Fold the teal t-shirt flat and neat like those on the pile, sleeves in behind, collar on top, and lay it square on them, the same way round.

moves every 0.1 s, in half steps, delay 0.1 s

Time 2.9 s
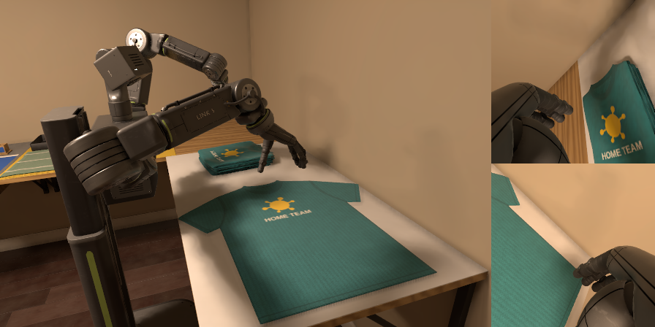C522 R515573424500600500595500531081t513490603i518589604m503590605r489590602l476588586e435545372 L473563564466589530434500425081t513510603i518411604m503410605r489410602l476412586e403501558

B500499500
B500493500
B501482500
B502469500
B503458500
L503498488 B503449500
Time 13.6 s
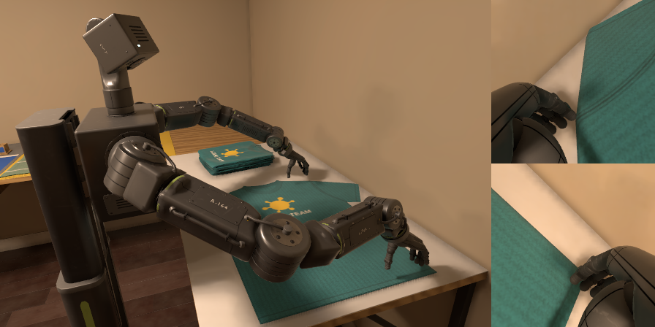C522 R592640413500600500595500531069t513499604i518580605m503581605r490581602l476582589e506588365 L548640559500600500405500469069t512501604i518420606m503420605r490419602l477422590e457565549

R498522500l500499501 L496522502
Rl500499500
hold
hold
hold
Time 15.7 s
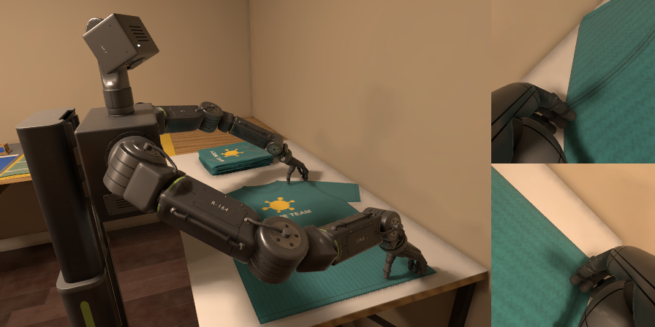C522 R592646414500600500595500531068t513499604i518579605m503580605r490580602l477581589e506590367 L548646560500600500405500469069t512501604i518420606m503420605r490419602l477422590e458569547

R498506500 L498506498
R498506500 L496506498
R498506500 L496506498
R498508500i500501500 L496506498
hold
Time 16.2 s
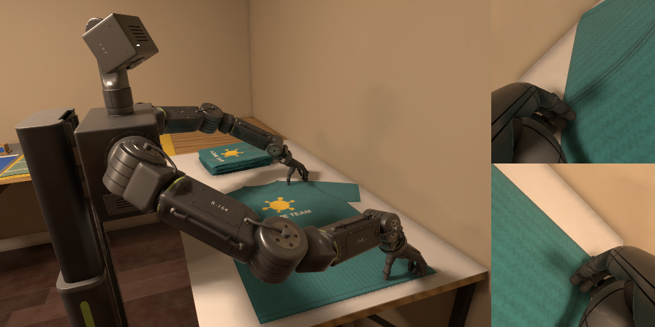C522 R592647414500600500595500531069t513498604i518579605m503580605r490580602l477581589e506591367 L548648559500600500405500469069t512501604i518420606m503420605r490419602l477422590e458570546

hold
hold
hold
Rt500506500i500496500m500494501r500495500l500487503 L498506500t500494500i500504499m500505500r500505500l500506501
Li500504500
Ri500496500r500495500l500489502 Lt500494500i500505500m500505500r500505500l500505501
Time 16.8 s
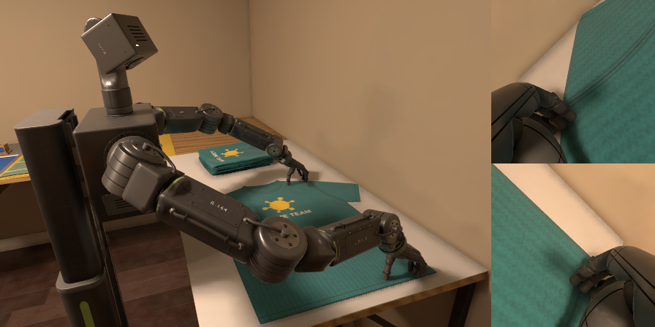C522 R592648414501600500595499531068t513499604i517579606m503580605r490579602l477578590e506591368 L548648559500600500405501469068t512501604i518420605m503420605r490420602l477423591e458571546

Rt500506500i500496500m500495500r500495500l500494500 L498506498t500493500i500506500m500505500r500505500l499501499
R496506498t500506500i500496500m500495500r500495500l500495500 Lm500505500r500505500l499499499
Rt500506500i500495500m500495500r500495500l500495500 Lt500493500i500506500m500505500r500505500l499498498
Rt500506500i500495500m500495500r500495500l500495500 Lt500493501i500506501m500505501r500505500
R498506500t500506500i500495500m500495500r500495500l500495500 Li500506501m500505501r500505500
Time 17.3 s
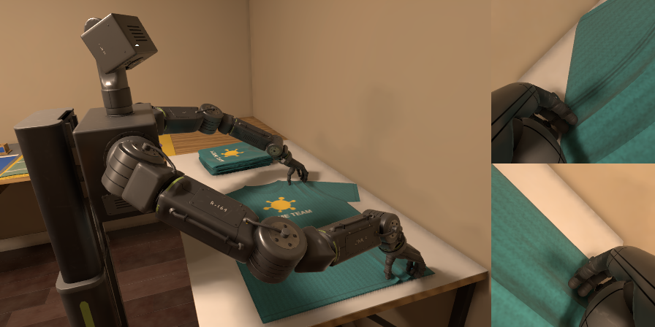C522 R592648414501600500595499531056t513505604i517574605m503574605r490571602l476564592e506591368 L548648559500600500405500469056t512496604i518426605m504427605r490429602l477431593e459571546

Rt500506500i500495500m500495500r500495500l500495500 Lt500494500i500506500m500505500r500505500l500502499
Rt500506500i500495500m500495500r500495500l500495500 Li500504500m500505500r500505500l500506500
Rt500506500i500495500m500495500r500495500l501495500 Li500504500m500505500r500505500l500506500
Ri500495500r500495500l501495500 Lt500495500i500505500m500505500r500505500l500506500
Rt500505500i500495500m500496500r500495500l500495500 L496506500t500495500m500505500r500505500l500506500
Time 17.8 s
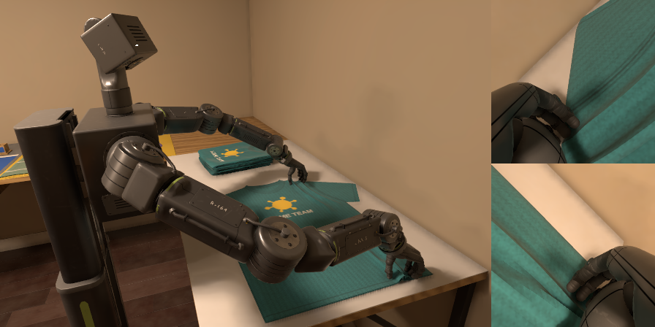C522 R591647414500600500595499531044t513511604i517568605m503566605r490563602l477555592e506591368 L548648559501600500405501469045t512491604i518431605m504434605r490437602l477435591e459571546

Rt500505500i500495500m500496500r500495500l500495500 Lt500495500i500505500m500505500r500505500l500506500
Rt500505500i500495500m500496501r500495500l500495500 Lt500495500i500505500m500505500r500505500l500505500
Rt500505500i500495500m500496501r500495500l500495500 Lt500495500i500505500m500505500r500505500l500505500
Rt500505500i500495500m500496500r500495500l500495500 Lt500495500i500505500m500505500r500505500l500505500
Rt500505500i500495500m500495500r500495500l500495500 Lt500495500i500505500m500505500r500505500l500505500
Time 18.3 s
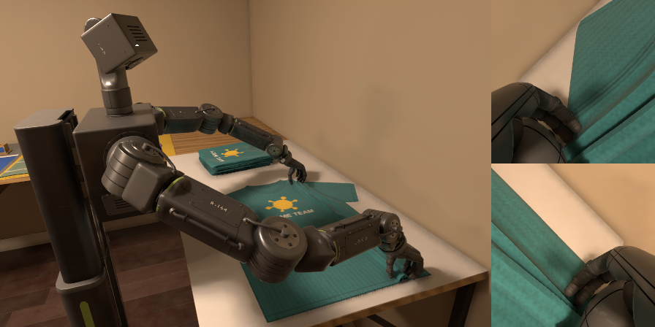C522 R591647414500600500595499531034t513515604i517562605m504561605r490555602l477547592e506591368 L548648559501600500405501469035t512487604i518438605m504441605r490445602l477444591e458571546

Rt500505500i500495500m500495500r500495500l500495500 Lt500494500i500505500m500505500r500505500l500505500
Rt500506500i500495500m500496500r500495500l500495500 Lt500494500i500505500m500505500r500505500l500505500
Rt500506500i500495500m500496500r500495500 Lt500494500i500505500m500505500r500505500l500505500
Rt500506500i500495500m500496500r500495500 Lt500494500i500505500m500505500r500505500l500505500
Rt500507500i500495500m500496500r500495500 Lt500493500i500505500m500505500r500505500l500505500
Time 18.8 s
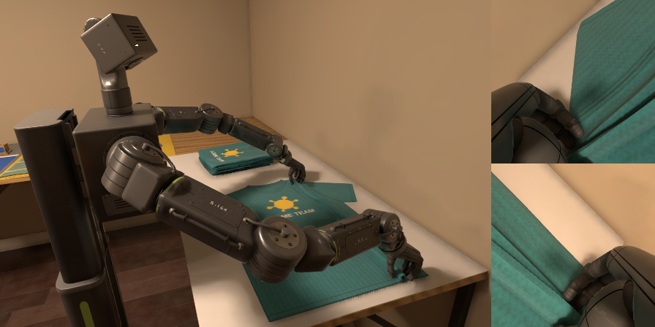C522 R591647414500600500595500531023t513520605i517555605m504554605r490548602l476541592e506591368 L548648559500600500405500469023t512482605i518445605m504448605r490453602l476452592e458571546

Rt500507500i500495500m500496500r500494500 Lt500493500i500505500m500505500r500505500l500505500
R500506498t500507500i500495500m500496501r500494500 Lt500492500i500505500m500505500r500505500l501505500
Rt500507500i500494500m500496501r500494500 Lt500492500i500505500m500506500r500506500l501505500
Rt500508499i500494500m500495500 L500506500t500491500i500506500m500506500
Rt499509499i500494500m500494500 Lt500495499i500506500m500506500
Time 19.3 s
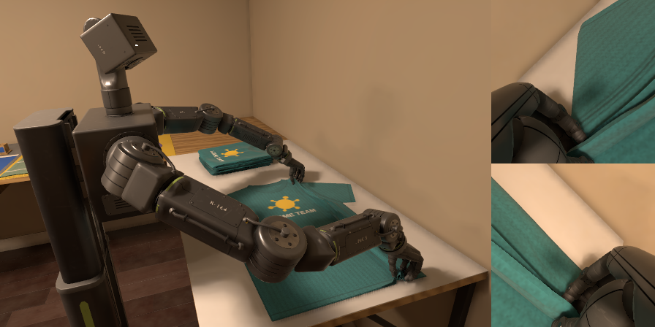C522 R591647414500600500595500531010t513526605i518549606m504548606r489540603l476540592e506591368 L547647559500600500405500469010t512476606i518452606m504455606r489460603l477459592e458571546

Rt499504499i500493499m500494500 Li500506499m500506499
Ri500492498m500494499 Li500507499
Ri500493498m500494499 Li500506498
Rt500511497i499495498m500498498 Lm500501499
Rt501523492i499490496m500496497 Lt501487497i499503499m500502498
Rt503533485i498485492m501493495 Lt503476492i499508496m500506497
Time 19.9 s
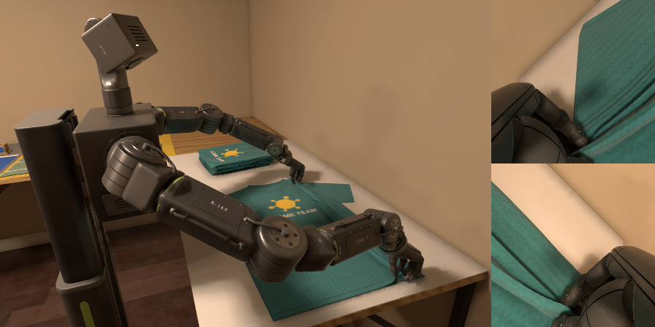C522 R592647414500600500595500531003t513526605i518543606m503542606r490538603l476540592e506591368 L548647559500600500405500469006t512477605i518458605m504460606r490462603l477460592e459571546

Rt504535483i498482492m501491496 Lt504466485i498514493m501509495
R498506500 Lt505465484i498515492m501510495
hold
Ri498482491m499490495
Rt503534483 Lt505466484i498516493
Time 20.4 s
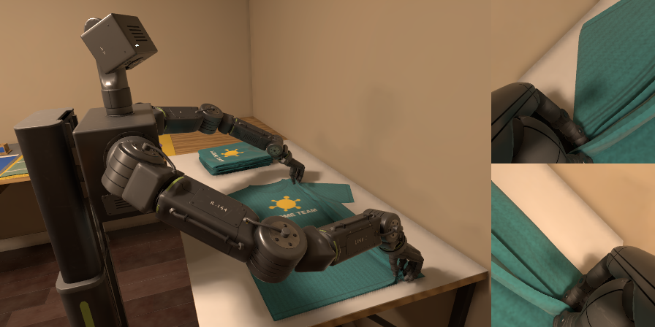C522 R592647414500600500595500531001t513530605i518543606m505543606r490538603l476540592e506591368 L548648559500600500405500469003t512474605i518459605m503459606r490462603l477460592e459571546

Lm501511494
Ri498481491 Li498517492
Lt505465483m501512494
Li499517491
hold
R498502498 L496502500
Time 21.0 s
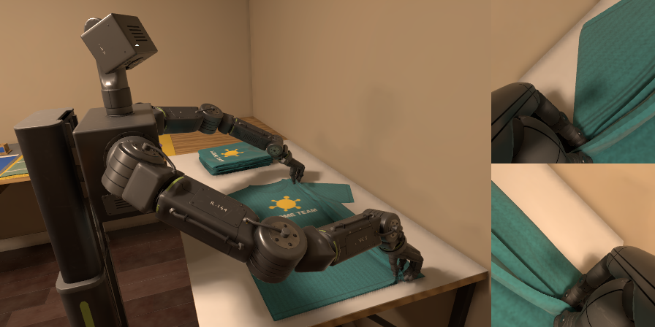C522 R591647414500600500595500531000t513530605i518543606m501542605r489538603l476540592e506591368 L548648559500600500405500469002t512474605i517459605m503459606r490462603l477460592e459571546

R496492496498500500500 L492492499
R493482493 L490482499
R491470493 L486470499
R487460493 L482462498
R483456492500502500500t504534482 L480454498498498500500
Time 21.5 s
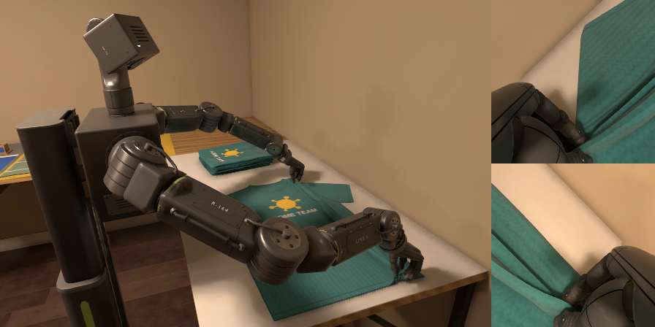C522 R591646413500600499595500531000t513530605i518543606m501543605r489538603l476540592e506590366 L547646560500600500405500469002t512473605i518458605m503459607r490462603l477460592e457569548

R481454492 L478454496
R479454492 L477452494
R477452492 L475454493e476466520
R471452491 L471452491e476462520
R467450490 L467448490
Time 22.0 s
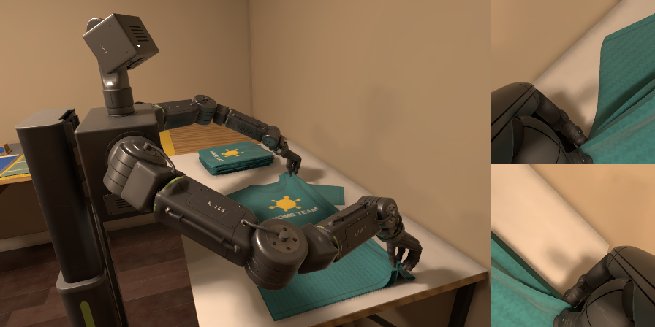C522 R588637411500600499595500530000t513530605i518543606m501543605r490538603l476540592e504587360 L543637559500600499405500468002t512473605i518458605m503459607r490462603l477460592e452562553

R463450488 L461448488
R459448488 L459448486
R457446487 L457448485
R455446487 L455446485
R453446485 L453444485
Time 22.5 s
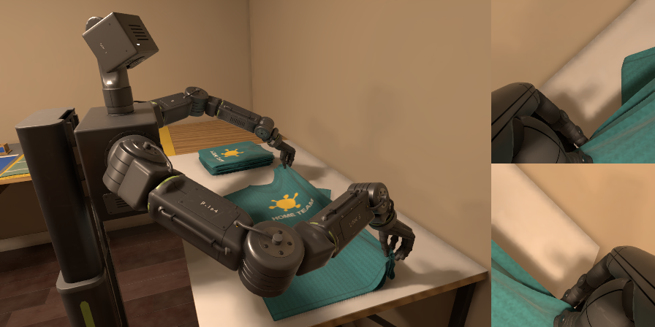C522 R581627409500600499595500530000t513530605i518543606m501543605r490538603l476540592e502584352 L536627557500600500405500469002t512473605i518458605m503459607r490462603l477460592e444555557

R451446485 L451444485
R451446485 L451446485
R453446485 L451446485
R455448485 L453446485
R455448487 L455448485e461478510
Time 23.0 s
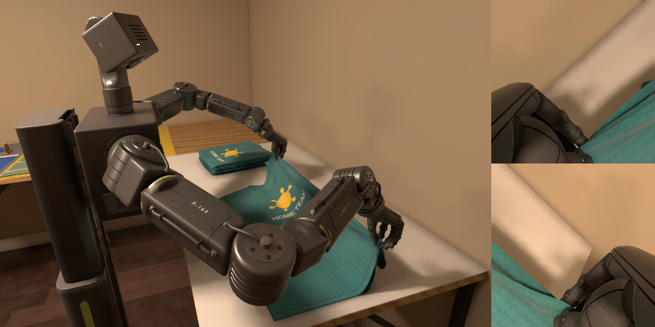C522 R572616406500600499595500530000t513530605i518543606m501543605r490538603l476540592e498579344 L527616554500600500405500468002t512473605i518458605m503459607r490462603l477460592e434550562

R455448485e485472472 L455450485
R455450487 L457450487
R457452487 L457452487
R459454488 L459454488
R461456488 L459456488
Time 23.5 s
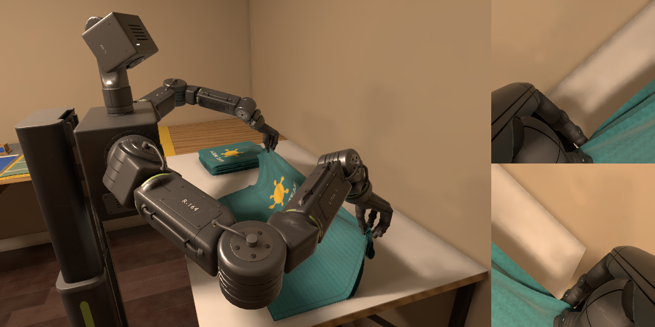C522 R564607404500600499595500530000t513530605i518543606m501543605r490538603l476540592e494574338 L519607551500600499405500468002t512473605i518458605m503459607r490462603l477460592e424546564

R461458488e486468478 L461458488
R463460488e486470480 L463462488
R465464488e486470480 L465464488
R469468491e488476485 L467466488
R471470491e488474485 L471470491
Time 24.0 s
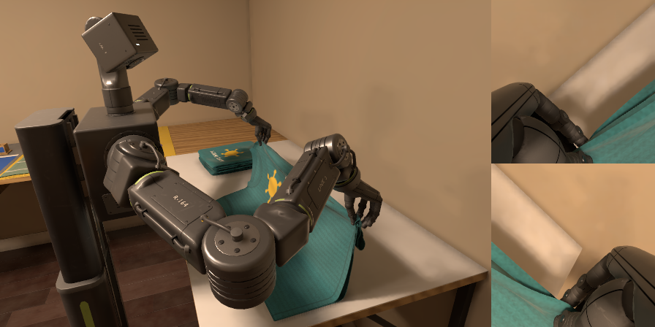C522 R556598402500600499595500530000t513530605i518543606m501543605r490538603l476540592e491569333 L511598548500600499405500468002t512473605i518458605m503459607r490462603l477460592e417546565

R473472491 L475472491
R479478492 L479478494
hold
R492494497
L496498500
